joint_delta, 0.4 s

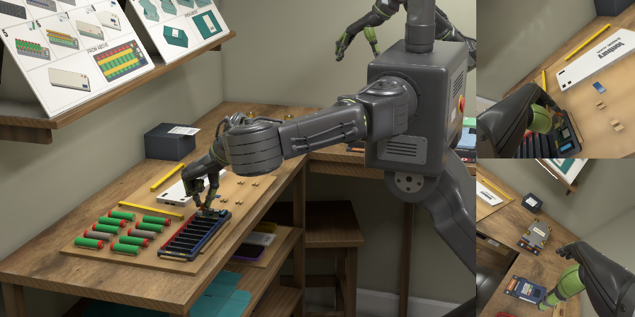R joints -40 76 92 136 99 -103 32, 267 -380 267, 0 0 -100, 100 0 0, 96, tips 15 -12 123, 21 106 124, 4 106 125, -13 107 122, -28 104 102. L joints 88 64 -103 127 42 -68 80, 453 240 43, 3 0 -100, -100 -9 -3, 0, tips 16 -35 124, 17 -56 126, 6 -45 63, -10 -43 56, -22 -41 51. Torso joints 345. Base. Camera -307 1585 721, 41 -84 -35, -90 -43 -3

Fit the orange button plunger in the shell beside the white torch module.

L500500500500500500500511t500508500i499491499m500501503r500501503l500501502
